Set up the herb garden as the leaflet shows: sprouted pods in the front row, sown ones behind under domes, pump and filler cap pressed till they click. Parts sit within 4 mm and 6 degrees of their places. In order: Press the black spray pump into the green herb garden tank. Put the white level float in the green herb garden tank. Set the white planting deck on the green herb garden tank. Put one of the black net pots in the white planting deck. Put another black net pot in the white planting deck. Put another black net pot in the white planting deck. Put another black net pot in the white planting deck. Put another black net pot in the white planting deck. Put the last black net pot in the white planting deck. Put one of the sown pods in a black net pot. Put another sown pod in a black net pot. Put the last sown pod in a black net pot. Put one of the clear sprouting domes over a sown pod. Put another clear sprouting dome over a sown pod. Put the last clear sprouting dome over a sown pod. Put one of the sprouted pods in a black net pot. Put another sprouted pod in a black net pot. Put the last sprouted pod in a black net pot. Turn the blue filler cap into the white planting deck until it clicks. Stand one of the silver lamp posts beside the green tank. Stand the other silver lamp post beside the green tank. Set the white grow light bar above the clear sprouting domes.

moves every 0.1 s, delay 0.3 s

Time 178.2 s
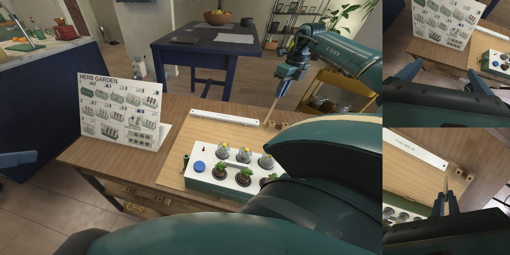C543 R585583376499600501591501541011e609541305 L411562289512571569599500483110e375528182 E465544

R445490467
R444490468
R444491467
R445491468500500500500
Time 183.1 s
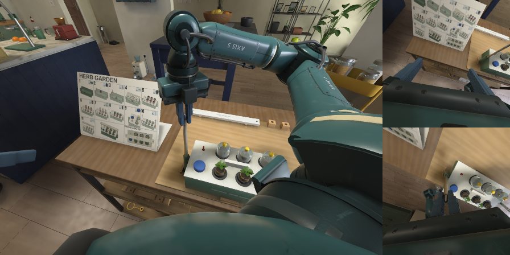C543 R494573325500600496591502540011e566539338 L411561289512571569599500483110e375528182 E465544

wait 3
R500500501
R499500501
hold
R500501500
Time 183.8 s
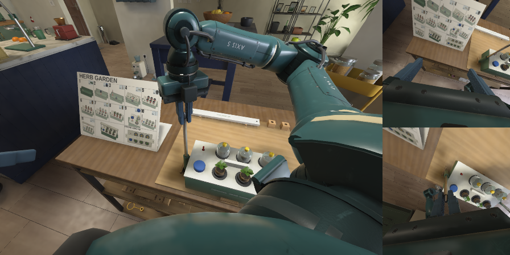C543 R494572325500600496591502541011e566538338 L411561289512571570599500483110e375528182 E465544

R500503501
R500504500
R500504500
R500504500
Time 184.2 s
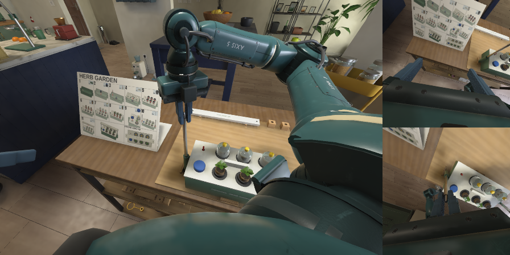C543 R494573326500600496591502541011e566539338 L411561289512571570599500483110e375528182 E465544

R500504500
R500505500
R500504500
hold
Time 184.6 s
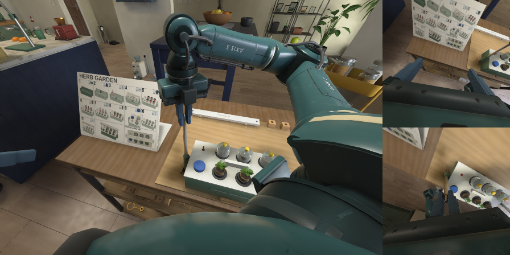C543 R493575326500600496591502540011e566539338 L411561289512571570599500483110e375528182 E465544

hold
hold
R500504499
R500510499
R501517499
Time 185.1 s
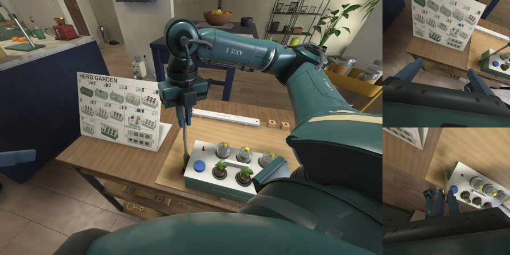C543 R494576326500600496591502541011e566540338 L411561289512571570599500483110e375528182 E465544

R501520498
R501518498
R500514499500499500511
R500508500
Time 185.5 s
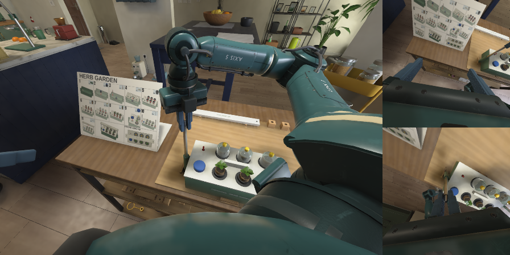C543 R494582325500600496591502540011e567542338 L411561289512571570599500483110e375528182 E465544

hold
hold
R500499501
R497497507
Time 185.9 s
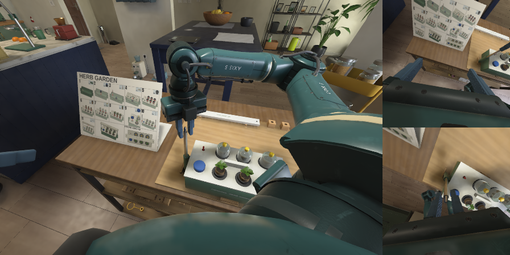C543 R494586325500600496591502541022e568544338 L411561289512571570599500483110e375528182 E465544

R494495513
R491493519
R491492521
R498493520
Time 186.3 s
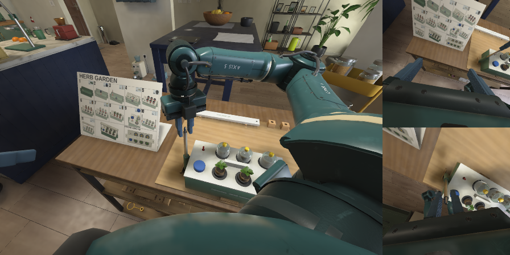C543 R493585328500600496591502541022e566544338 L411561289512571570599500483110e375528182 E465544

R508497518500498500538
R520507527500494500500
R528518537501490500500
R533526543501487500500e530506488
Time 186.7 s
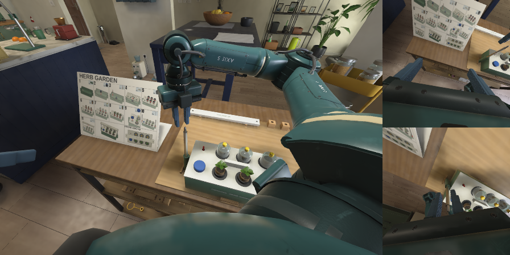C543 R492582336500600496591502542023e566543338 L411561289512571570599500483110e375528182 E465544

R534529543501485500500e527504488
R534530543501483501500
R533531543501481501500
R533530544501480500500
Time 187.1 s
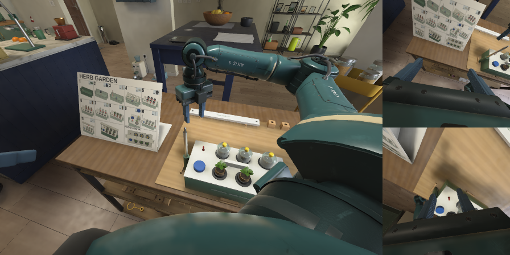C543 R505592353500600497582502557059e577546334 L411561289512571570599500483110e375528182 E465544

R533530544501480500500
R533530544501480501500
R533530544502480501500
R533530545502481500500
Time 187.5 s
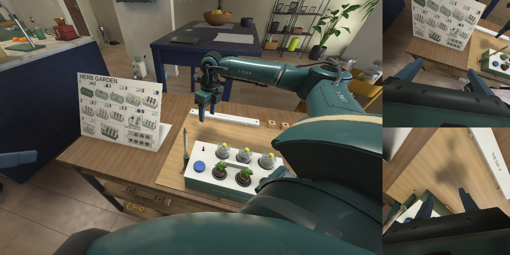C543 R517603368501600498566501575060e581549331 L411562289512571570599500483110e375528182 E465544

R532529544501483500500
R532529543501485501500
R530527540501487501500
R522520530501491500500
